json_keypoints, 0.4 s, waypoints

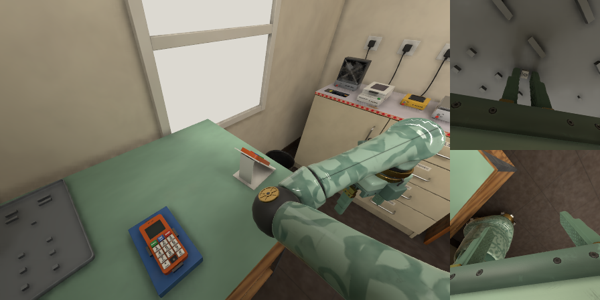R 402 -424 47, 0 0 -100, 2 -100 0, 110. L 458 488 22, 0 0 -100, 93 -36 0, 18. Base. Camera 204 -18 461, 75 -17 -63, -21 -98 0
{"right": {"points": [402.0, -423.5, 167.4, 400.5, -358.6, 47.4, 402.8, -488.6, 47.4]}, "left": {"points": [457.9, 488.6, 142.2, 475.4, 481.7, 22.1, 439.9, 495.3, 22.2]}, "base": [0.0, 0.0, 0.000]}

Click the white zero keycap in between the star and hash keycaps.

{"right": {"points": [401.4, -423.6, 167.6, 400.0, -358.7, 47.6, 402.3, -488.7, 47.6]}, "left": {"points": [457.2, 489.0, 139.0, 466.4, 485.4, 19.0, 447.7, 492.5, 19.0]}, "base": [-0.1, 0.1, 0.000]}
